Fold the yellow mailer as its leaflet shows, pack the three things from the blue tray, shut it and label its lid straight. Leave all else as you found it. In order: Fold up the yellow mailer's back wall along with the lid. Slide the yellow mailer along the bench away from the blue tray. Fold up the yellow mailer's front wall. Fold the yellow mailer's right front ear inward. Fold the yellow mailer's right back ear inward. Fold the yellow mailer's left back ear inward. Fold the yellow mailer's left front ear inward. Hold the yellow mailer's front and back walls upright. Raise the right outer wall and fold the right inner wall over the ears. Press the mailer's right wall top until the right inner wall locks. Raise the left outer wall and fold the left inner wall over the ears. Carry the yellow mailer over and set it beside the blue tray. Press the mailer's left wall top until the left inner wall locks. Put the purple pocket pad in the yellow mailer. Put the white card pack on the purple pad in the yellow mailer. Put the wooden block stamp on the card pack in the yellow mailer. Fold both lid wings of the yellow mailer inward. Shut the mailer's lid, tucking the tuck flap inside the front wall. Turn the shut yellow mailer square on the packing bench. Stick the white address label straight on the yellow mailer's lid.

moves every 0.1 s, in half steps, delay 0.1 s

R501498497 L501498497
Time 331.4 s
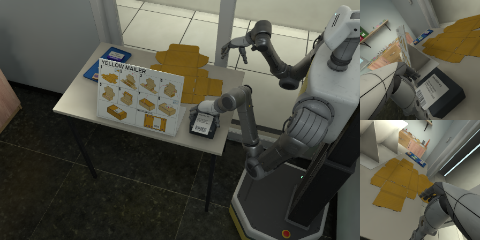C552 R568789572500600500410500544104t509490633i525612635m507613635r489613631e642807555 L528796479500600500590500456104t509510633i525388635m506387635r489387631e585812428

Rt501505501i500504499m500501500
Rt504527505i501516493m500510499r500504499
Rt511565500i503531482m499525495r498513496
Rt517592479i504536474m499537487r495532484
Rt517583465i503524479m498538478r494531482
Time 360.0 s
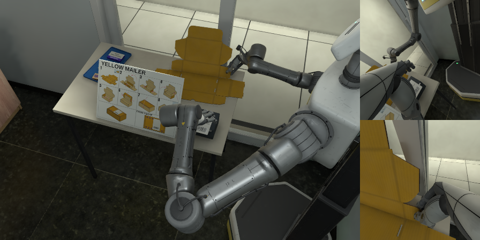C552 R566816579438577484521535591000t517542634i524556636m506556634r489552631e668786523 L516774441501600500424501435104t506539615i525358612m506358612r489357608e504728341

R587500482500508500500t500515495
R587500482499510501500t500515495r500499500
R586500480499508501500t500515495e569500466
R584500479500508500500t500515494e570496467
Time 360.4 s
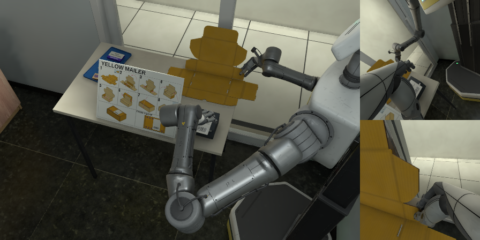C552 R585816575437576489527535590000t517542634i524556636m506556634r489552631e684787516 L516774441501600500424501435104t506539615i525358612m506358612r489357608e504729341

R584500476500508500500t500515494r500498499e568494464
R581500476500508500500t500515494e564494460
R573500478500508500500t500515495e555492459
R560500479499506499500t500515495e544492468
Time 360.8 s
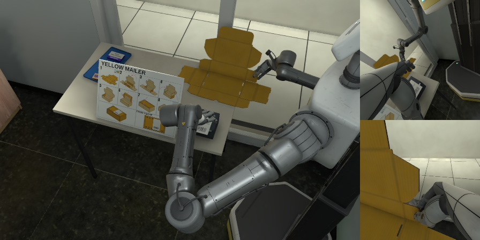C552 R604816570436577493533535588000t517542634i524556636m506556634r488552631e702786505 L516774441501600500424501435104t506539615i525358612m506358612r489357608e504729341

R533498488500504500500t500515495e525494482
R511500498t499515494e507498496
Rt499515494e499500501
Rt499515494
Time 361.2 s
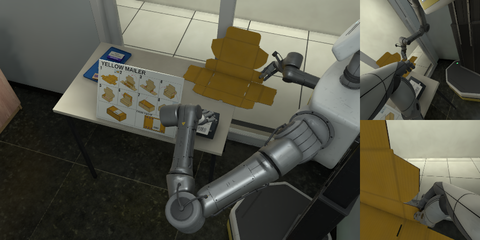C552 R608816569436577494534535587000t517542634i524556636m506556634r488552631e706785502 L516774441501600500424501435104t506539615i525358612m506358612r489357608e504729341

Rt499515495
Rt499515495 Le496488501
Rt499515495 Le487456501
Rt499515494 Le482428501
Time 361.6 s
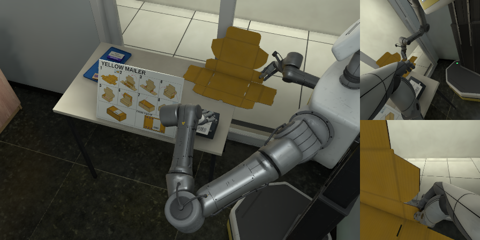C552 R608816569436577494534535587000t517542634i524556636m506556634r488552631e706785502 L516774441501600500424501435104t506539615i525358612m506358612r489357608e504728341

Rt499515494 Le481418504
Rt499515494r500499500 Le484422507
Rt498515495 Le487430512
Rt498515495 Le488432514
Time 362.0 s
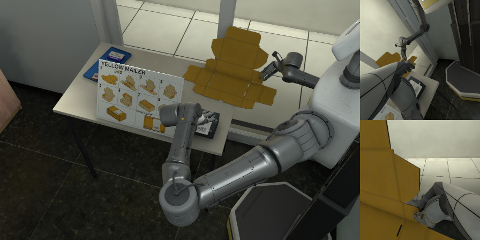C552 R608816569436577494534535587000t517542634i524556636m506556634r488552631e706785502 L516774441501600500424500435104t506539615i525358612m506358612r489357608e500711342

Rt498515495r500498499 Le490438515
R501498499t498515494m500497498 Le492442518
Rt498515494 Le492444521
Rt498515494 Le494450522
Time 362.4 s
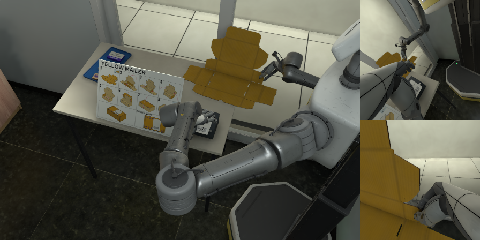C552 R608816569436577494534535587000t517542634i524556636m506556634r488552631e706785502 L516774441501600500424501435104t506539615i525358612m506358612r489357608e498695345

Rt498515495 Le495450521
Rt498515495 Le497458520
Rt497515494
Rt497515494
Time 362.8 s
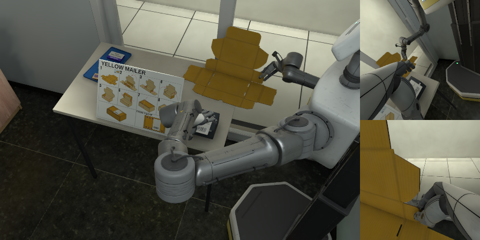C552 R608816569436577494534535587000t517542634i524556636m506556634r488551631e706785502 L516774441501600500424501435104t506539615i525358612m506358612r489357608e497687348

Rt497515494
Rt497515494
Rt497515494
Rt497513495i499493497m500498499
Rt494495502i503519503m501505501r500504501
Rt490464503i505550499m502541502r499529504
Rt489436493i502575484m501572491r497562497
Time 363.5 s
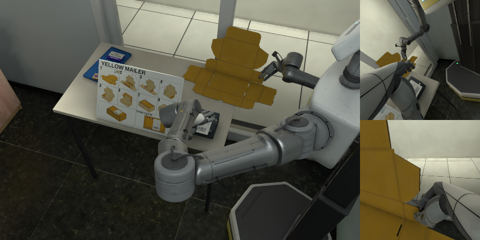C552 R608816569436577494534535587009t516539635i526566638m507560635r488555632e706785502 L516774441501600500424501435104t506539615i525358612m506358612r489357608e497686349

Rt491436483i499563476m499568481r501576481
Rt495458481i496533481m499545477r502558475
Rt498478485i497509492m499519485
Ri499505494
